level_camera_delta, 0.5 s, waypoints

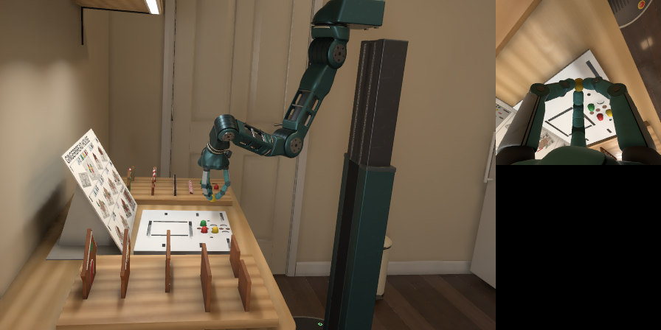R -85 427 1389, 2 100 2, 53 1 -85, 12, tips 0 -14 153, 14 8 153, -11 7 153. Base. Camera 513, 2 22 97, 100 -7 0

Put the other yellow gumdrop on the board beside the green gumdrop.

R513522404499488502488t500503498i495499498m504498498
